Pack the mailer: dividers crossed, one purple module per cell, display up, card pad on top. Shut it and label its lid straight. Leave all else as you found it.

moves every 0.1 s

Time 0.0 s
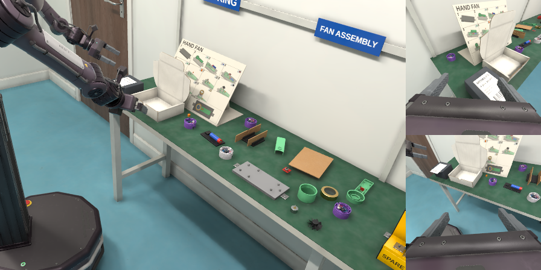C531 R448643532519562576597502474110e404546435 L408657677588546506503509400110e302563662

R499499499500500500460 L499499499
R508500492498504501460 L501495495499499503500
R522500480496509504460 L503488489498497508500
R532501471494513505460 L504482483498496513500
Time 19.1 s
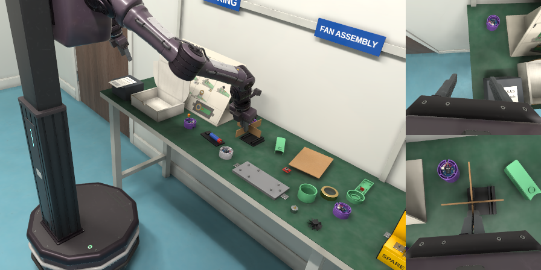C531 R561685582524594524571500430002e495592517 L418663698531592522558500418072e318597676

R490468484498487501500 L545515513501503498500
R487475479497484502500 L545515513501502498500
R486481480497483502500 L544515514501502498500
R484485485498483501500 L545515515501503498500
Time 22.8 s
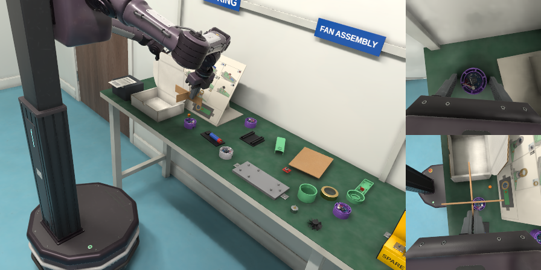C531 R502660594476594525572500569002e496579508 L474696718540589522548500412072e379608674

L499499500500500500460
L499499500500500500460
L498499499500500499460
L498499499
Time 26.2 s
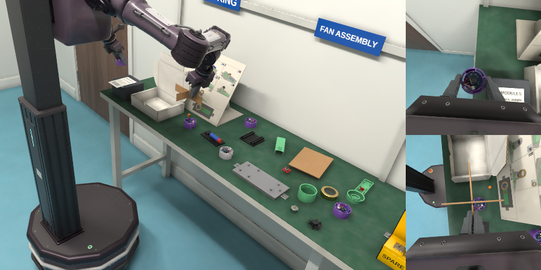C531 R502658594476594525572500569002e496577508 L409667696533589532569500428053e309588674

R499476500e501479501 L499477499e501480501
R499473500e501479501 L499474499e501479501
R499477499e500480501 L499476499e501480500
R499480499e500481502 L499479499e501481500
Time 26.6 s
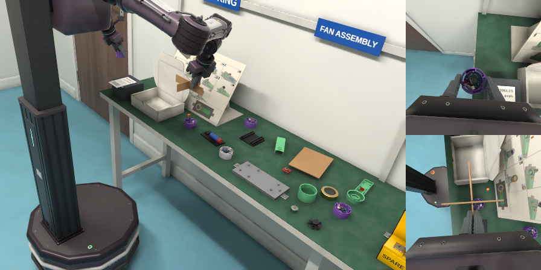C531 R502648594477594525572500569002e496568508 L409657696533589532569500428053e309578674

R499484500e500483502 L499485500e501483499
R499492500e500490502 L499492500e501491498
R499498499 Le501499499
hold
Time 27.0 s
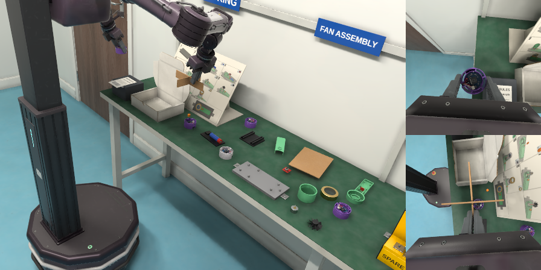C531 R502643594476594525572500569002e496562509 L409652696533589531569500428053e310573674

hold
hold
R486505501
R473512502
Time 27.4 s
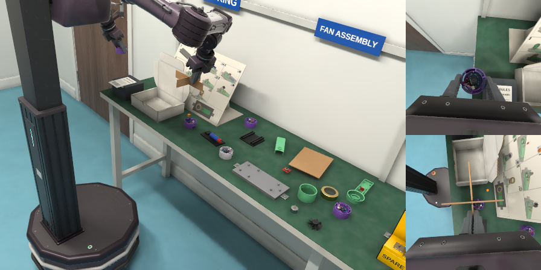C531 R500644594476594525572500569002e496563508 L409652696533589532569500428053e309573674

R462517503
R456520505
R454522508
R457523512
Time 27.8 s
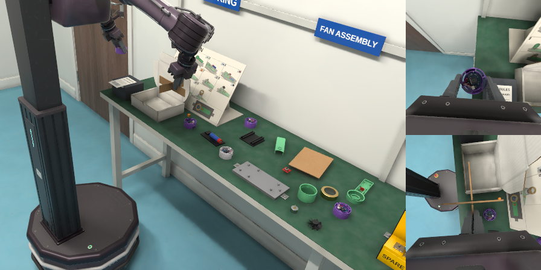C531 R482653596476594525572500569002e494568508 L409652696533589532569500428053e309573674

R463525520
R471526529
R481525537
R490523542
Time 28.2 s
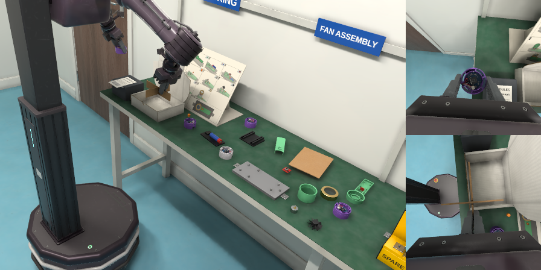C531 R468665609476594525572500569002e491582519 L409652696533589532569500428053e310573674

R496521544
R498520543
R499516536
R499512526
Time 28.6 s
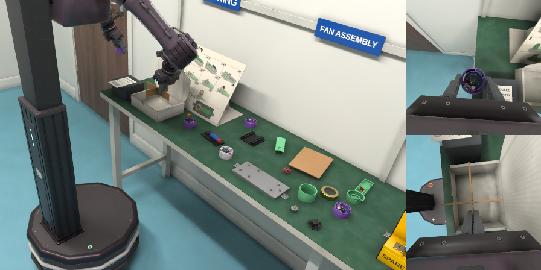C531 R467674627476594524572500569002e488592537 L409652696533589531569500428053e309573674

R499506514
hold
hold
R501499498500499500500
